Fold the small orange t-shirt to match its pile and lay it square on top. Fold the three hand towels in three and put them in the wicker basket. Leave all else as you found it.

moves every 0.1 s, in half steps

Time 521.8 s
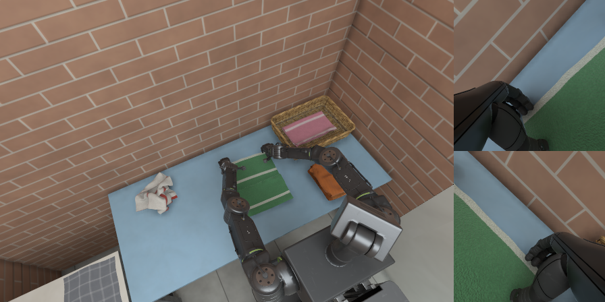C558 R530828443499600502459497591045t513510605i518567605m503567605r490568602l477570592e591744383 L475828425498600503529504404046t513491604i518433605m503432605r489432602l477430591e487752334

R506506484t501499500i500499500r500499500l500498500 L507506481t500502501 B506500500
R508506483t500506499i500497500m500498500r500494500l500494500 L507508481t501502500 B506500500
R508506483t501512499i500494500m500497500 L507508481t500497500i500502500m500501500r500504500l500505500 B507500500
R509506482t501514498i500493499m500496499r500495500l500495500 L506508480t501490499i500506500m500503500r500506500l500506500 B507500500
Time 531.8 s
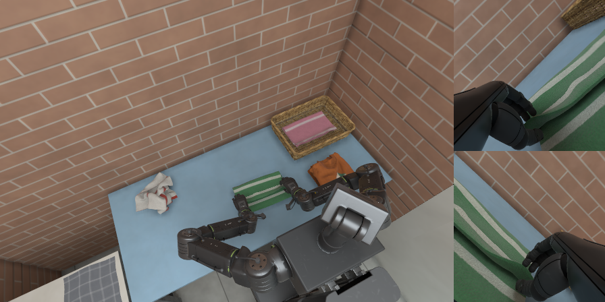C558 R548821390486594532462465586019t512523604i518555605m503555605r489555603l477556592e634766375 L493821371490594533526535410019t512477605i518445606m503445605r489445602l477444592e443754305

L501502497t501499500
R501502497
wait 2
R503500492497500499500 L505500491497502499500
R506500484495500498500e509504491 L508500485495502498500
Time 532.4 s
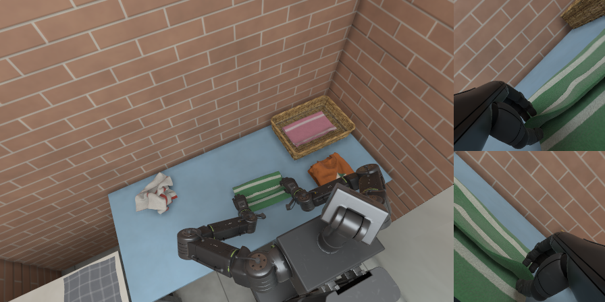C558 R548821390486594531462466586018t512524604i518555605m503554605r489556603l477557592e634767374 L493821370491594532526534410018t513476605i517446605m504445605r489445602l477444592e443753305

R509500472489500496500e515510484 L514500474490504498500
R513502463489498494500e518514476 L517502466488506497500
R514500458489498494500e519516474 L520502462488506497500
R515500457489498494500e518516472 L522500461488506497500
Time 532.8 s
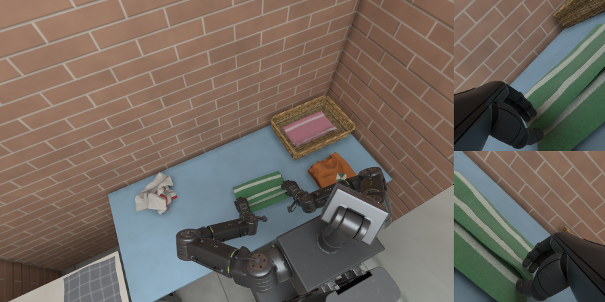C558 R550821384489596525460473588018t512524604i518555605m503554605r489556603l477557592e637769370 L496821365493596527524528407018t513476605i517446605m504445605r489445602l477444592e442753304

R512500459489498496500e517516474 L522500461490506498500
R511502462492498497500e515518471 L519500465490506498500
R510502469495498498500e515516471 L515500471
R506500475496498497500e511516473 L512500479495504498500
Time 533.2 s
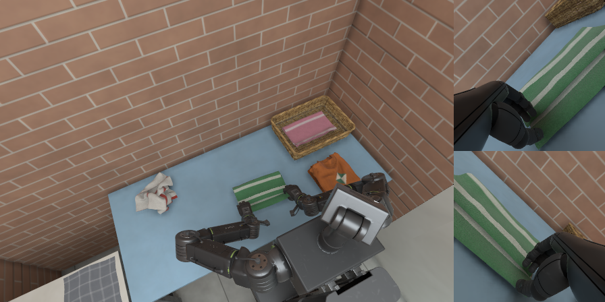C558 R552821378490598520459478589018t512524604i518555605m503554605r489556603l477557592e640772365 L499821359495598522521522405018t513476605i517446605m504445605r489445602l477444592e442752303

R504500485e507510481 L507502486
hold
L501502497
hold
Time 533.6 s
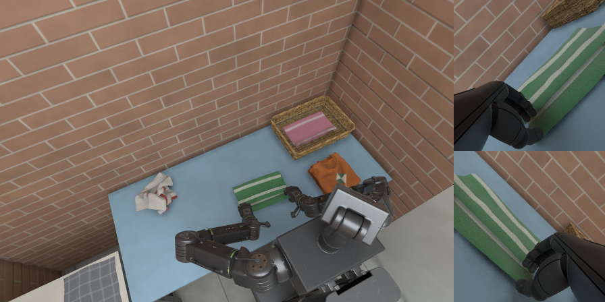C558 R553821376491598519458479588018t512524604i518555605m503554605r489556603l477557592e641774363 L500821358496598520520521404018t513476605i517446605m504445605r489445602l477444592e442752302

hold
R496496502495498498500t500494500i500506500m500507500r500506500l500507500 L502496504495498498500t500505500i500495500m500495500r500495500l500495500
R494490505489494494500t500488500i500511500m500512500r501510500l500511500 L504488509488498497500t500510500i500489500m500489500r500490500l500489500
R488480512480490490500t500484500i500516500m500516500r500515500l499516500 L505480520478498495500t500515500i500485500m500485500r500487500l500485500
R484476518474486486500t500484500i500516500m500516500r500513500l501513499 L506476526471498494500t500517500i500483500m500484500r500484500l501486500
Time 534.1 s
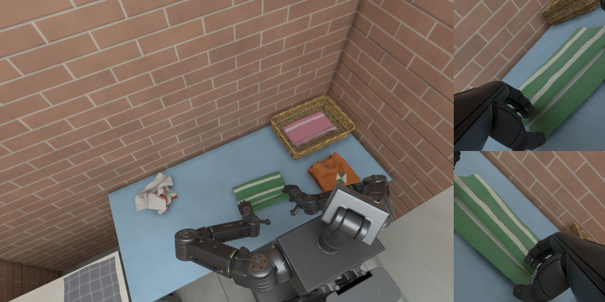C558 R552819377494599513455486588039t512514605i518565605m503565605r490565603l476567592e640772365 L500819359497599514521514403036t513485605i518436605m503436606r489436602l477433592e442750304

R482476524470482483500r500511499l501508499 L504476531465498492500m500489500r500488500
R482482528469482481500i500505500 L500482533463498493500e504450547
R480490534466488480500 L494490538463498491500l500497499
R479496541466494480500r500501500e458468553 L489494543463500491500
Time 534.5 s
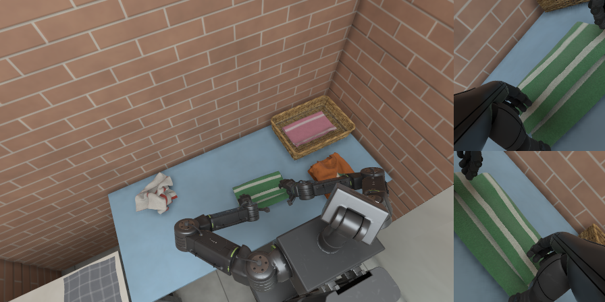C558 R549816381504600495447507584060t512503604i518576605m503576605r490576602l477575591e636768372 L500816364501600493523493403059t513497605i518424605m503425606r489424602l477425591e442743312

R480500542466498479500e451462556 L485498544460500490500
R484502541466498480500e452458553 L486502542463500491500
R489510527474500483500l500501500e461466540 L492510530470500492500
R493516514482500491500e473478526 L496518515480498494500
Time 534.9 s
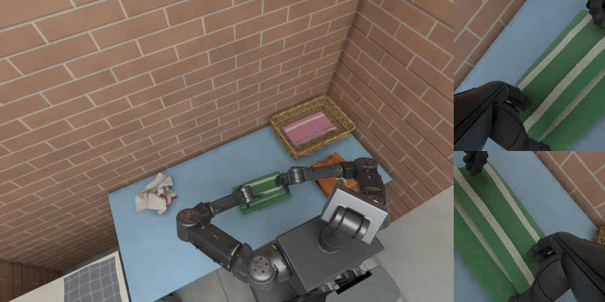C558 R546817387516596476448529580060t512503604i518576605m503576605r490576602l477576591e628762381 L498817371506596472522471407060t513497605i518424605m503425606r489424602l477423591e445738318

R499524503490500493500l500501500e483486515 L499524503
R500526500l500501500e489492510 L499526498496500500500
R501520497 L499520498
hold
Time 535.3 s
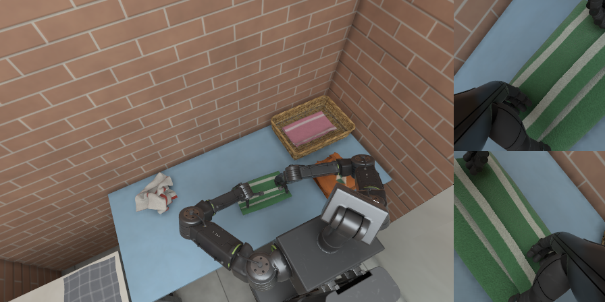C558 R546820388519594471449534579060t512503604i518576605m503576605r490576602l477577591e626761382 L498820371507594467521466409060t513497605i518424605m503425606r489424602l477423591e447739320

L499506498
hold
L501502497
R499502498
hold
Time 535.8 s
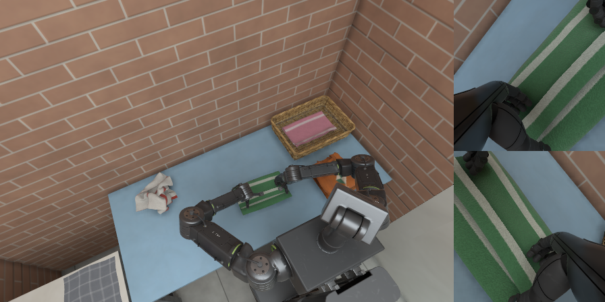C558 R546821388518594471449534579060t512503604i518576605m503576605r490576602l477577591e626761382 L498821371507594467521466408060t513497605i518424605m503425606r489424602l477423591e447740320

hold
R501506497 L501504497
R502508495e496490506 L502508495499500498500
R502508490e497486508 L504508489
R504504485e498482510 L506504484
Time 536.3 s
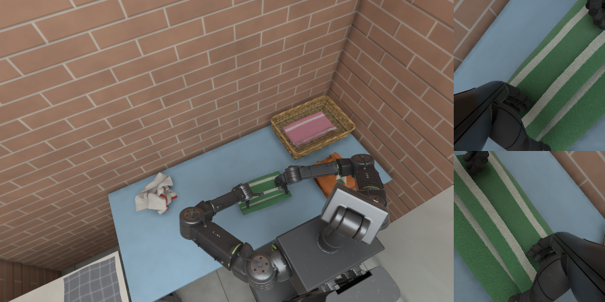C558 R546822387518594472449534579060t512503604i518576605m503576605r490576602l477577591e626760383 L498822371508594466521465409060t513497605i518424605m503425606r489424602l477423591e447740320

R507500481e502484508 L506500480502500499500
R508496479e504484509 L508496479
R509492478503500501500e506484508 L508494479504500500500
R508490479e506484508 L508492479
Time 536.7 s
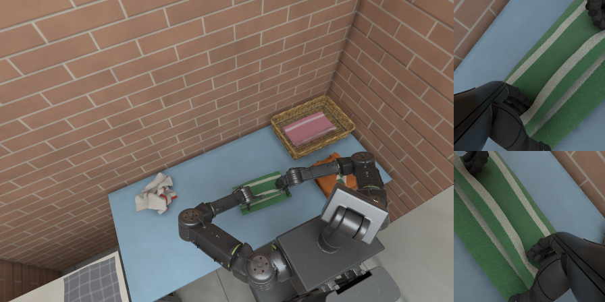C558 R547821384518594472448533579060t512503604i518576605m503576605r490576602l477577591e626758384 L499821368508594467521466408060t513497605i518424605m503425606r489424602l477423591e446740318

R509490481e505484506 L508490479503500501500
R508492479501500502500e503482507 L508490479503500501500
R506492480e502482508 L506492480
R507494481503500501500e500482509 L507494481503500501500
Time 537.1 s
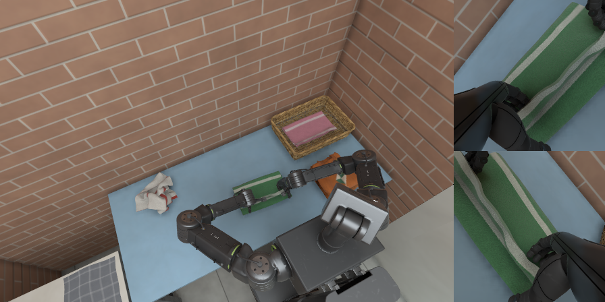C558 R548819381517595473448532579060t512503604i518576605m503576605r490576602l477577591e627755385 L501819364508595469521468408060t513497605i518424605m503425606r489424602l477423591e445740317

R506494484e499486507 L504496485
R504496489e497484508 L503498488
R503498492e498490505
Re498492505 L502500495
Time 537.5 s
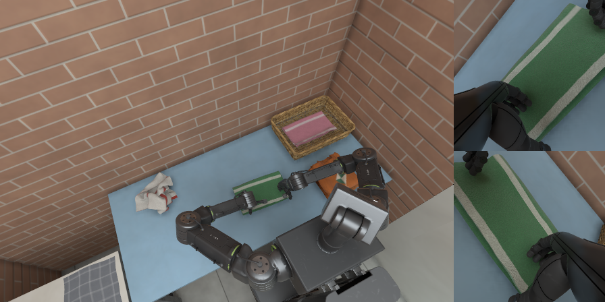C558 R549818379517595474448531580060t512503604i518576605m503576605r490576602l477577591e627753386 L501818362507595470522469407060t513497605i518424605m503425606r489424602l477423591e444740316

hold
hold
hold
R503504496506500504500t501503500i500497500m500497500r500497500l500497501 L498502496507500501500t500499500i500503500m500503500r500502500l500505501
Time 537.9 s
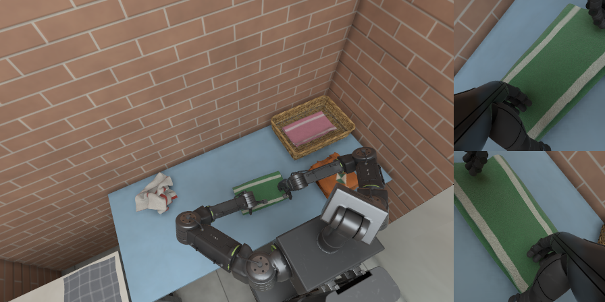C558 R549818379517595474448531580060t512503604i518576605m503576605r490576602l477577591e627753386 L501818362507595470522469407060t513497605i518424605m503425606r489424602l477423591e444740316

R505504496513502509500t501505500i500495500m500491500r500495500l500495501 L497502493515500504500t500494500i500508500m500505500r500508500l500508501
R507506492522502514500i500495500m500495500r500495500l500495500 L497504488525500506500t500490500i500505500r500509500
R509506491529502520500t500505500i500495500m500495500r500495500l500497500 L498506486533500509500i500505500m500505500r500505500l500505500
R511510490534502521500t500505500i500495500m500496500r500495500l499500499 L496510486540500510500t500498500i500504500m500505500r500503500
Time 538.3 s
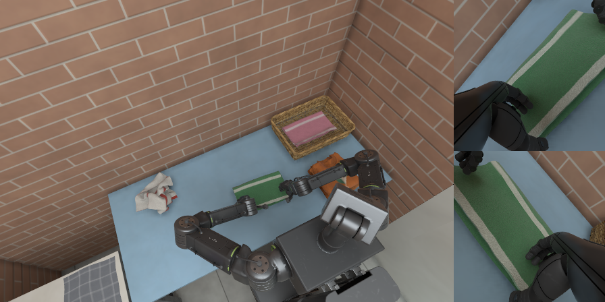C558 R550819379509599487447516583048t513508604i518569605m503569605r490570602l478568593e630755384 L500819361504599484522484404045t513488605i517431605m503431606r489432602l477432592e443742312

R509512491535502523500t500505500i500495500r500496500l499502498 L497514488542500509500t500502500i500501500m500502500e494528469
R507516492535502523500t500503500i500498500m500499500l499500498 L499518489542500509500t500494499i500504500m500502499
R506520493535500523500t500511499i500494500m500497500 L500520491540500510500t500499500i500502500m500502500
R504526494532500520500t500502500i500499500m500499500l500502499 L501526493536500510500t500494499i500504499m500503499
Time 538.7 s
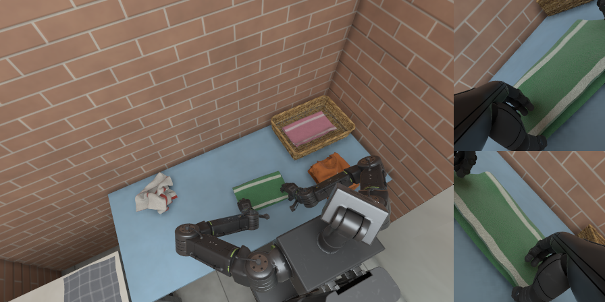C558 R551822378495600507447491584036t513516604i518564605m503565605r490567602l477568592e634759380 L500821361498600508523509403040t513486605i517435605m504434605r489433602l477432592e442748307

R505532496528500518500t500499500l499500500 L502530495532500507500t500501500i501500500m500501500
R503532496522500514500i500502500m500501500l500499500e502520486 L500532496525500506500i500499500
R501528497516500510500e499516489 L500528496520500504500
Rt500499500e498508496 L501518497
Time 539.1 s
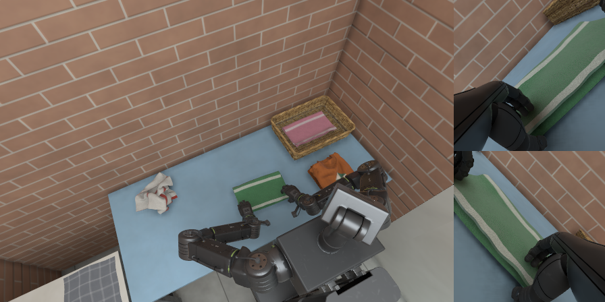C558 R551826378488597520448477582040t513513604i518565605m503566605r490567602l477568592e635763376 L500826361495597522522523405040t513487605i518434605m504435605r489433602l477432592e444755304

hold
R501504497
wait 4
L499504498
R500504500
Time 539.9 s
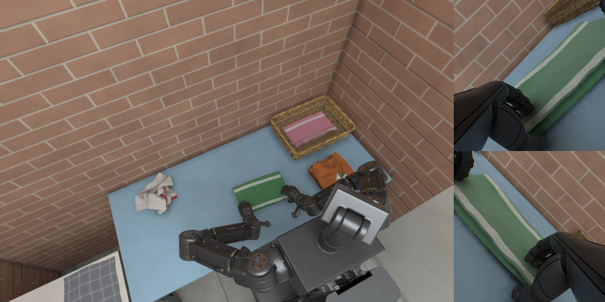C558 R551827378487597520449476582040t513513604i518565605m503566605r490567602l477567592e635764376 L500827361495597524522524405040t513487605i517434605m504435605r489433602l477432592e444756304

L500506500
hold
R499504498 L500506500
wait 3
R500504500504500503500t500505500i500495500m500495500r500495500l500494500 L500506500503500501500t500495500i500505500m500505500r500505500l500505500
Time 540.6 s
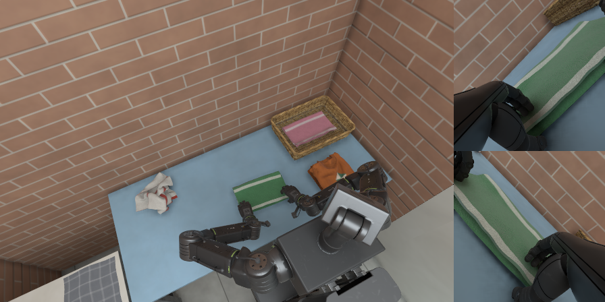C558 R551827378487597520449476582040t512513604i518565605m503566605r490567602l477567592e635764376 L500827361495597523522524405040t512487604i517434605m504435605r489433602l477432592e444756304

R499504503507500506500 L499506503508500503500
R497504504510500507500i500495500r500495500l500495500 L499504503512500503500i500505500r500506500
R497502504512500507500t500504500i500495500m500495500r500495500l500495500 L500504504515500504500t500496500i500505500m500505500r500506500l500505500
R497502504513500509500t500503500i500495500m500495500r500495500l500495500 L500502504517500503500t500496500i500505500m500505500r500506500l500505500
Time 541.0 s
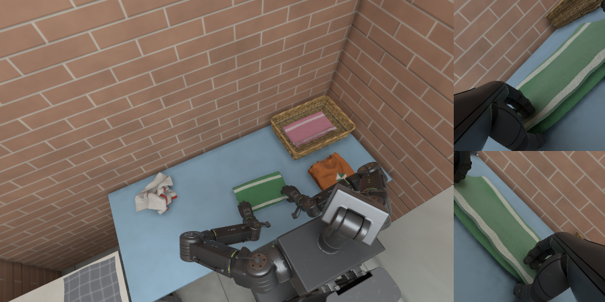C558 R550827379484596525449471581030t512518604i518560605m503561605r490561602l477561592e635765375 L500827361493596528522529407030t512482604i517440605m504440605r489440603l477438592e445757303

R497504504515500508500t500503500i500495500r500495500l500495500 L500502504517500503500t500496500i500505500m500505500r500506500
R497504504515500508500t500504500i500494500m500495500r500495500l500495500 L499504503515500504500t500496500i500505500m500505500r500506500l500505500
R499502503514500507500i500494500m500495500r500495500l500495500 L497504504515500504500t500496500i500505500m500505500r500506500l500505500
R499502503512500507500t500503500i500494500r500495500l500495500 L498502505515500504500t500496500i500505500m500505500r500506500l500505500
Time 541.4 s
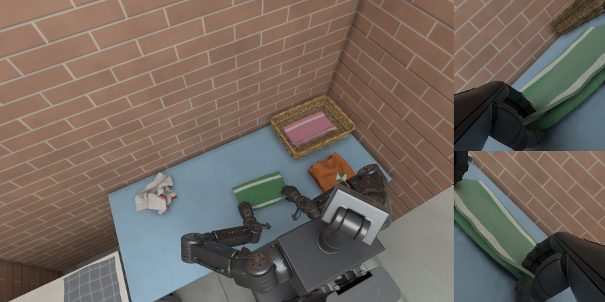C558 R550827380480592532451462578020t513522604i518554606m503555605r490555602l477554592e636767373 L499827363491593537521538410021t513479604i517445605m504445605r489447603l477444592e445760302

R497502504512500507500t500504500i500494500m500495500r500495500l500495500 L498502505515500504500t500495500i500506500m500505500r500506499l500505500
R497502504513500509500t500504500i500494499m500495500r500495500l500495500 L500502504515500504500t500495500i500506500m500505500r500507499l500505500
R498502505513500509500t500504500i500493499m500495500r500495500l500495500 L499502503515500504500t500494500i500506500m500505500r500506499l500505500
R497504504513500509500t500505500i500493500m500495500r500495500l500495500 L499502503517500503500t499494500i500507500m500505500r500506500l500505500
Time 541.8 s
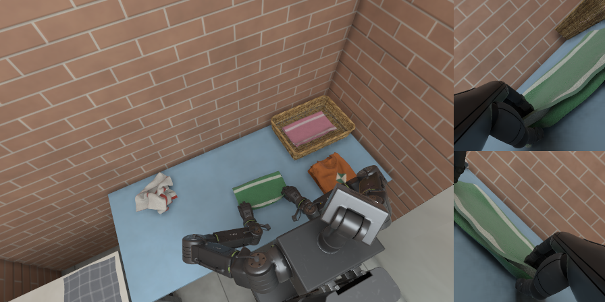C558 R549827381475589539453454575011t513525605i518548605m503550606r490549602l477548592e636768372 L499827364490589545520546413011t513475605i517451606m504451606r489454602l477450592e446762301

R497504504513500509500t500505500m500494500r500495500l500495500 L499502503517500503500t499493500i500507500m500506500r500506500l500505500
R497504504511500506500t499506500i500493499m500494500r500495500l500495500 L500502504512500503500t499492499i500508498m500506499r500506500l500505500
Rt499502500i500492498m500493499r500495500l500495500 L499504503t499495499i500509497m500507499r501506499l500506500
Rt499502499m500492498r500494500l500496500 Li500505499m500507499l500505500
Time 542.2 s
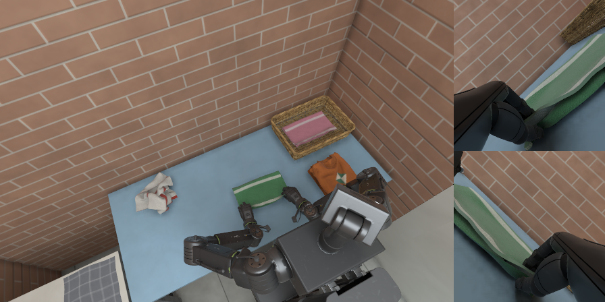C558 R548826382472585545455447572008t513525606i518544606m503547607r489543603l476542592e635770371 L499826365488585551519553417006t513475606i518457606m503456606r489459603l476456592e447763301

R500504500i499496499m500491498 Lm500507499
Rt500516496i498493497m501494497 Lt500482495i499508497m500503497
R502506499500500500500t502526491i498488495m501493495 Lt502472490i498513494m501505496
Rt503533486i498483492m501491494 Lt503464485i498517492m501508495
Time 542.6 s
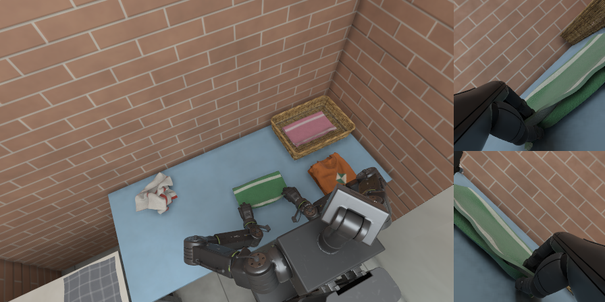C558 R548826382472585545455447572006t513526605i518543606m503545607r489540603l476540592e635770371 L499826365488585551519553417005t514475606i519458605m503457606r489460603l477460592e447763301

Li497517492
Lt502466485
hold
hold
R501496502t503531487 L500496500
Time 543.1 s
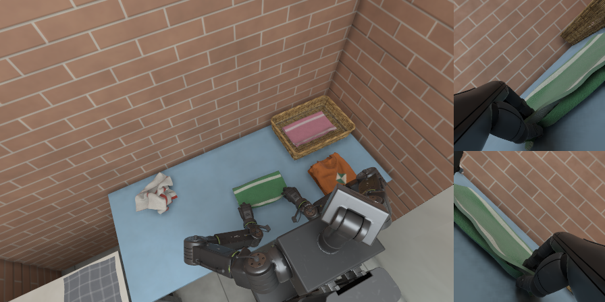C558 R548826382472585545455447572004t513527605i518543606m502545606r489540603l476540592e635770371 L499826365488585551519553417003t513473606i518457606m502457606r489460603l477460592e447763301

R500488504e511496495 L499488503e495498489
R500478509e518496491 L499478507e493498481
R500468509t503531486e523496487 L500470509i498519491e492500473
R499462512500500500500i498481491e524494489 L498464510e490498474
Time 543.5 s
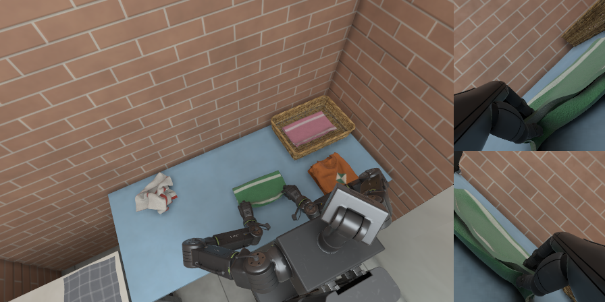C558 R548822384472585545455447572004t514528605i518544606m502545607r489540603l476540592e637769370 L499822366488585551519552417003t513472606i518456606m502457606r490461602l477460592e446763298

R497460512e522494490 L497462512500500500500e491498476
R493464514498500501500e516494492 L493464514e491496480
R493466514e512494497 L496466515e491494486
R494474511499500498500e507494501 L496474511500500500500e493496490
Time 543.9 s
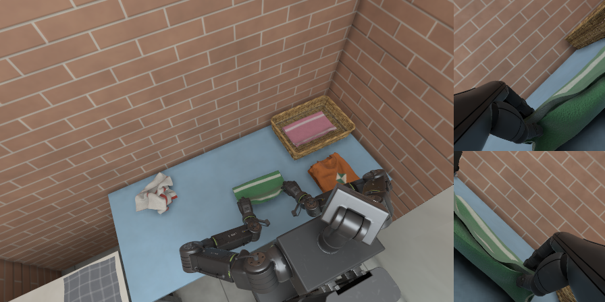C558 R547816386472586544455448573004t513528605i517544606m502545607r489540603l476540592e640769368 L498816369488585551519552417003t513472606i518456606m502457606r490462602l477460592e445763295

R495480509 L497480508e496498491
R498490505 L498488505500500500500e497498493
hold
hold
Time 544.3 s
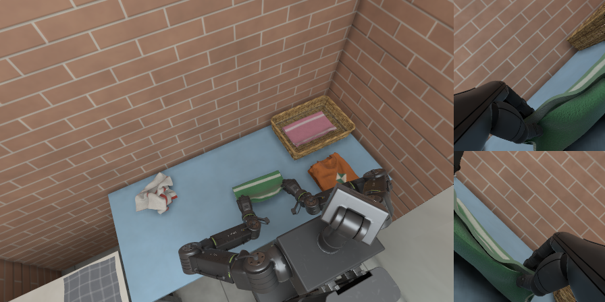C558 R547814387473586544454449573004t513528605i517544606m502545607r489540603l476540592e641768369 L497814370488586550519552417003t513472606i518456606m502457606r490462602l477460592e445763293

hold
R501500497
Le495486518
Le492472535
Le493460550
R500500500 L500498500e493456552
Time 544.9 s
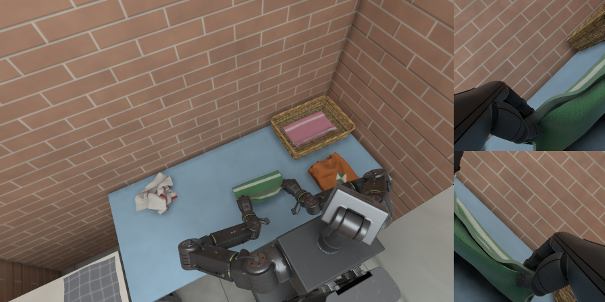C558 R547814387473586544454449573004t513528605i517544606m502545607r489540603l476540592e641768369 L498814370488585551519552417003t513472606i518456606m502457606r490462602l477460592e444760298

R498488505 L496488506e493454545
R497472512498500501500 L493472514497500499500e490456531
R493452523 L490454525e487456519
R490440531 L485440534e484454512
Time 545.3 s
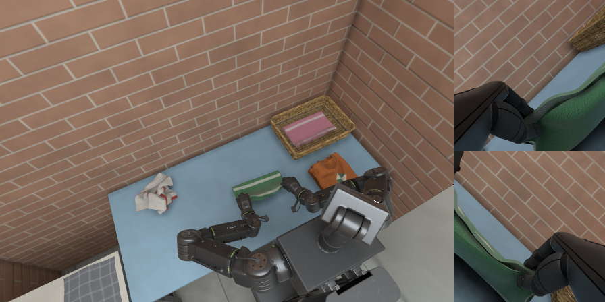C558 R546810389473586543454449573004t513528605i517544606m502545607r489540603l476540592e641766370 L497810372489586550520551416003t513472606i518456606m502457606r490462602l477460592e443753304

R487434539 L485436538497498499500e484452512
R487436544499498498500 L484436541
R488440550500496500500 L488440541498494501500
R490444553500492500500 L490444544498492501500
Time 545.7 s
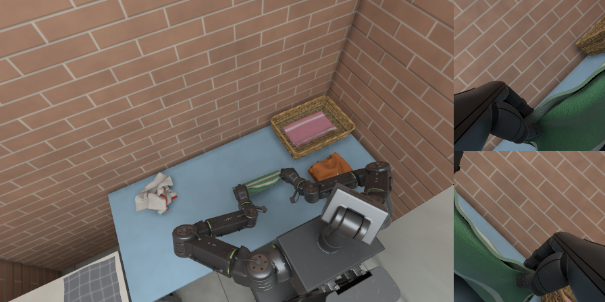C558 R544799397473586542453450573004t513528605i517544606m502545607r489540603l476540592e641761374 L494799379488587549521550416003t513472606i518456606m502457606r490462602l477460592e441746306

R490448560500492500500 L495448546500490500500
R490450564500490500500 L497452550500488500500
R490454569500490500500 L500454551501488502500e513474542
R491454570501490502500 L504456551501488502500
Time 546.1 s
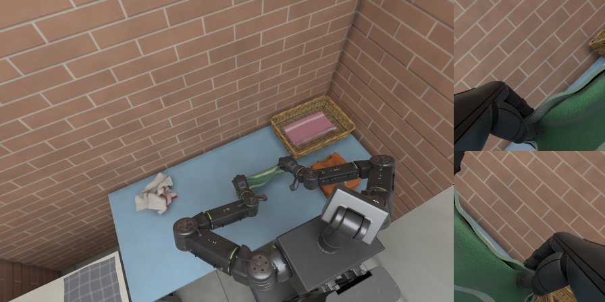C558 R542790408471587540449450570004t514528605i517544606m502545607r489540603l476540592e642754378 L493790388485587547526550417003t513472606i518456606m502457606r490462602l477460592e442742312

R491456570501492502500e503456521 L508458549500490500500e519464551
R493458570501492502500 L512462550499492498500e536398581
R493460570500490500500 L508460549502490499500e543364588
R494458571500490500500e499474512 L503456549501488502500e547372577
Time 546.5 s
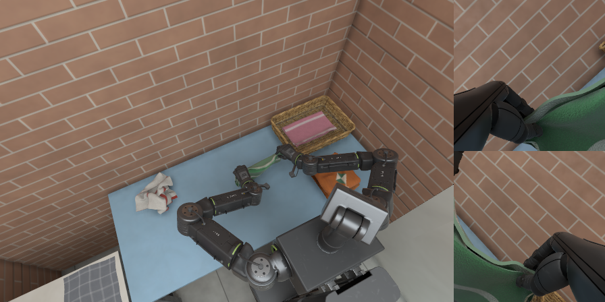C558 R541783420468587539446450567004t514528605i517544606m502545606r489540603l476540592e643747381 L495783397483587547531550419003t513472606i518456606m502457606r490462602l477460592e447729324

R494458571500490500500e494464516 L502454547501486502500e549404552
R493456570501490502500 L506454546500486500500e545428543
R493456570503488501500 L508454545500484500500e547432540
R493456570503486501500 L510456544500484500500e554436539
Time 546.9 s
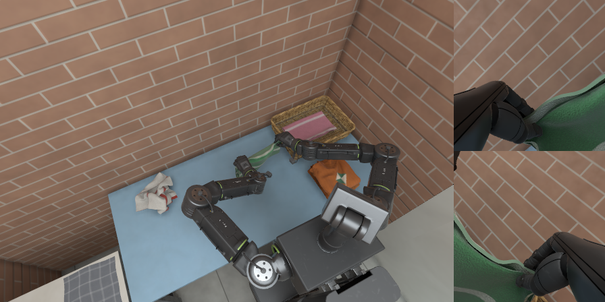C558 R539776433466587536441450564004t514528605i517544606m502545606r489540603l476540592e641741384 L495776405479587545537550422003t513472606i518456606m502457606r490462602l477460592e455715332

R496456571500486500500 L511456543500484500500e554440534
R496456571500486500500m502490495 L513456542500484500500e555448532
R497456570500486500500 L515458542500482500500e556454529
R497456568501486502500 L515458542500482500500e557460528
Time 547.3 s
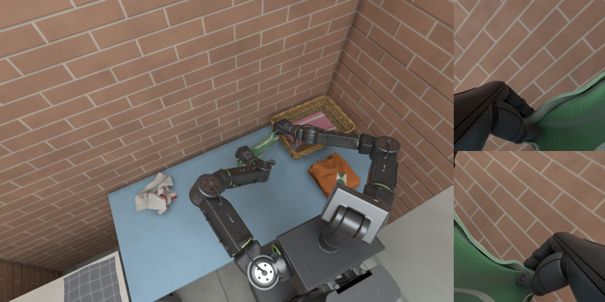C558 R539768445463587533436450559004t515528605i517544606m503544606r489540603l476540592e639734387 L497768413474587543545550426003t512472606i518456606m502457606r490462602l477460592e465706338

R497458565501486502500 L513460538501484502500e553466524
R498462561503488501500 L513464533501486502500e551466520
R496468548502490499500 L513472527500488500500e543476515
R498474538502494499500m501490495 L509478520e532484512
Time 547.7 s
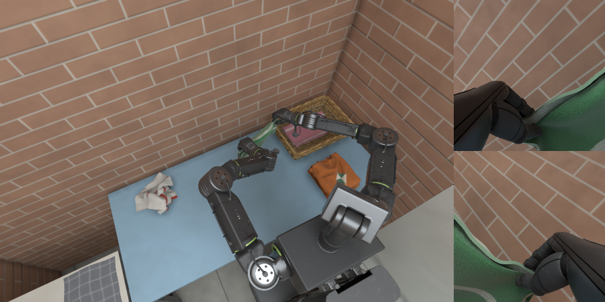C558 R538762456460587530432450553004t515528605i517544606m503544606r489540603l476540592e634723390 L500762420470587540551550430003t512472606i518456606m502457606r490462602l477460592e473701342

R499482522 L505486511500494500500
hold
R500498500
R500500496500500500500
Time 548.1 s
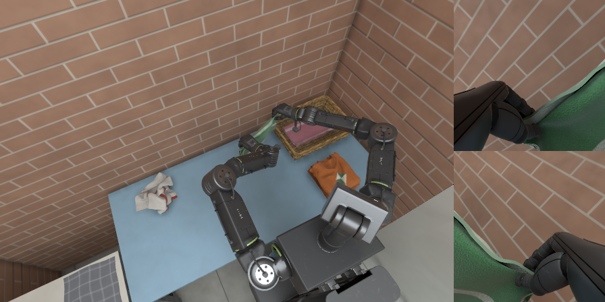C558 R538760459460587530431450552004t515528605i517544606m504544606r489540603l476540592e631718391 L500760421469587539553550431003t512472606i518456606m502457606r490462602l477460592e476700343

hold
hold
hold
hold
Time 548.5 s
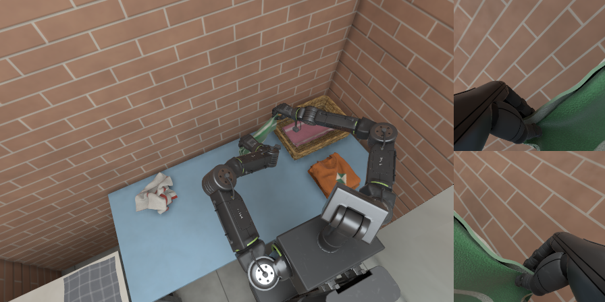C558 R538760459460587530431450552004t515528605i517544606m504544606r489540603l476540592e631718391 L500760421469587539553550431003t512472606i518456606m502457606r490462602l477460592e476700343

hold
R497502493
R496502491 L497500495
hold
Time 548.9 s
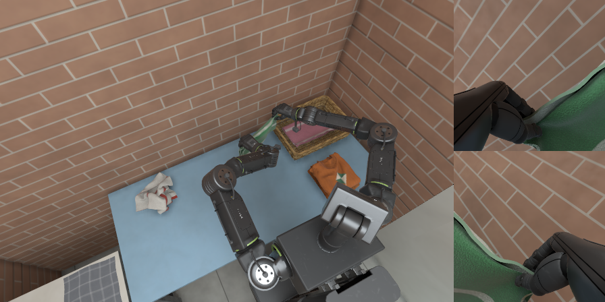C558 R538760459460587530431450552004t515528605i517544606m504544606r489540603l476540592e631718391 L500760421469587539553550431003t512472606i518456606m502457606r490462602l477460592e476700343

R498500492
hold
hold
hold
hold
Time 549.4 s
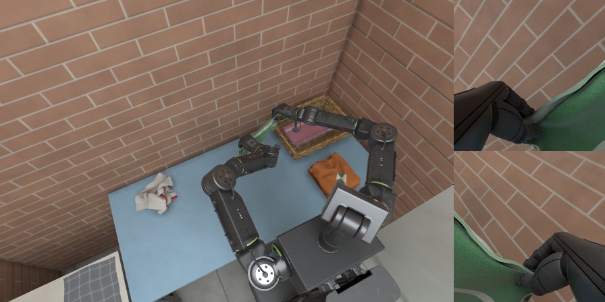C558 R538760459460587530431450552004t515528605i517544606m504544606r489540603l476540592e632718391 L500760421469587539553550431003t512472606i518456606m502457606r490462602l477460592e475700342

hold
hold
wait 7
B504497493
B511492479
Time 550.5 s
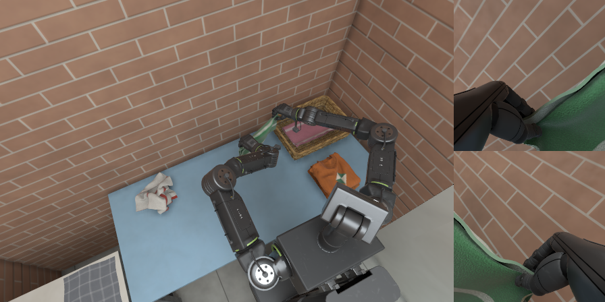C558 R539759459460587530431450552004t515528605i517544606m504544606r489540603l476540592e632718391 L501760422469587540552550431003t512472606i518456606m502457606r490462602l477460592e476700344

B520485462
L505504506 B528479448
B533475438
B535473432
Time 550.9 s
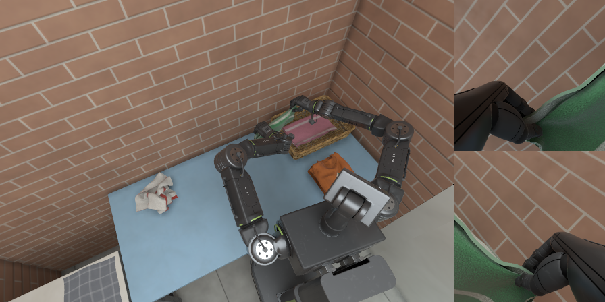C558 R567760474465587535439450562004t515528605i517544606m504544607r489540603l476540592e650718394 L524760443475587543542550424003t513472606i518456606m502457606r490462602l477460592e489700368

B535472432
B533475437
B528479448
B520485462
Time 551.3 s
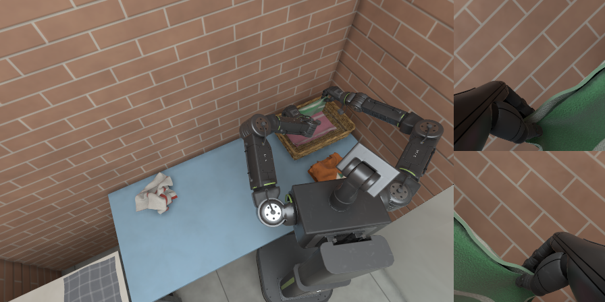C558 R608760487471587541452450572004t514528605i517544606m504544607r489540603l476540592e674718392 L560760464483587547527550418003t513472606i518456606m502457606r490462602l477460592e510699397

B511491479
hold
hold
hold
